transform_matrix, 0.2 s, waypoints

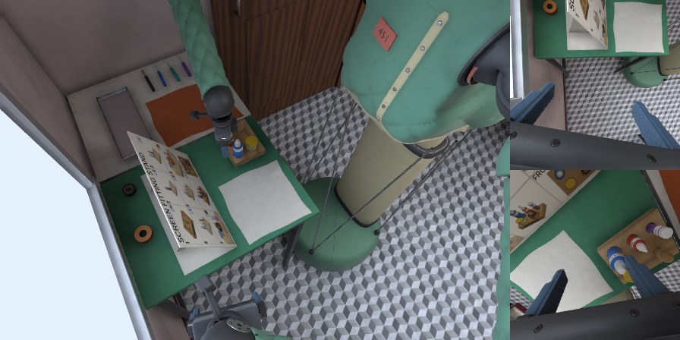R 490 -239 978, 0 0 -100, -41 -91 0, 83. L 714 245 1180, -11 -39 -91, -97 26 0, 110. Base. Camera 701 337 1880, -24 -42 -87, -87 49 0
right matrix: 0.910 -0.414 -0.002 0.490 -0.414 -0.910 0.001 -0.239 -0.003 0.000 -1.000 0.978; gripper: 0.083
left matrix: -0.237 -0.966 -0.105 0.714 -0.884 0.259 -0.390 0.245 0.404 0.001 -0.915 1.180; gripper: 0.110
base: 0.000 0.000 0.000

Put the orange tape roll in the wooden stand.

right matrix: 0.910 -0.415 0.000 0.535 -0.415 -0.910 0.001 -0.227 0.000 -0.001 -1.000 1.007
left matrix: -0.237 -0.966 -0.104 0.714 -0.883 0.259 -0.391 0.245 0.404 0.000 -0.915 1.181
base: 0.000 0.000 0.001
